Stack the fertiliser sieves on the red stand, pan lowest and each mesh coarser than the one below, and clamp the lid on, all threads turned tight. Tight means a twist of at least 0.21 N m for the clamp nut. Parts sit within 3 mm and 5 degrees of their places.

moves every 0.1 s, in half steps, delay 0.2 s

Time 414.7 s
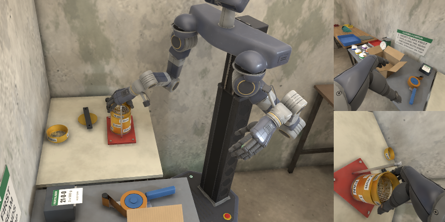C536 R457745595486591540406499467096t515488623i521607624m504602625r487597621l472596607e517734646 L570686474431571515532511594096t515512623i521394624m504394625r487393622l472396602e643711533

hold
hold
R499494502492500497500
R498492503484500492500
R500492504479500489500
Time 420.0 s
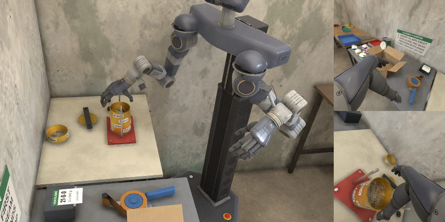C536 R452735593492598517408500462096t515478617i521617618m503617619r488617616l472614595e511731650 L570686474431571515532511594096t515512623i521394624m504394625r487393622l472396602e643711534

R416508482505468508500e452468524
R421516483504466509500e467474519
R424520485503466507500e469476516
R426524486503468507500e469476511
R429526485504468509500e470476509
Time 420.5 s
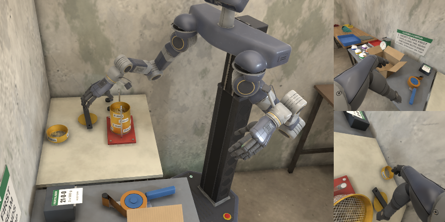C536 R429736588482597518423498436096t515478617i521616618m503617619r488617616l472614595e494723655 L569686474431571515532511594096t515512623i521394624m504394625r487393622l472396602e643711534

R432528487504466509500
R432530487505466508500
R432534487505468508500
R432536487505468508500
R429538488505466508500
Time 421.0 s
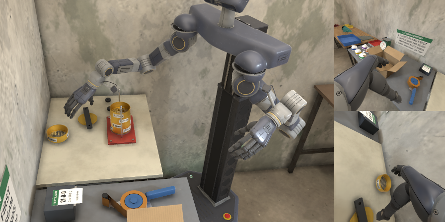C536 R409743583471595515447497415096t515478617i521616618m503617619r488617616l472614595e484715656 L569686474431571515532511594096t515512623i521394624m504394625r487393622l472396602e643711533

R427542489505466508500
R427548489503468507500
R428554490503472507500
R443552492503478507500
R466548497504484505500
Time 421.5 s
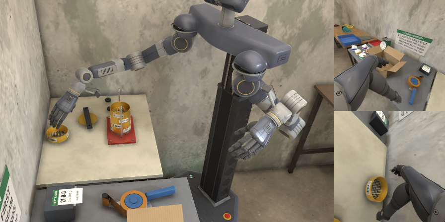C536 R388755578462592508476498403096t515478617i521616618m503617619r488617616l472614595e473707649 L569686474431571515532511594096t515512623i521394624m504394625r487393622l472396602e643711534

R483534504502490504500
R495514504
hold
hold
hold
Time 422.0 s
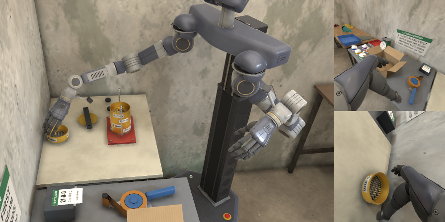C536 R381763576459591505487499401096t515478617i521616618m503617619r488617616l472614595e468705638 L569686474431571515532511594096t515512623i521394624m504394625r487393622l472396602e643711534

R502524501
R502546501
R502548501
R502538501
R503522502
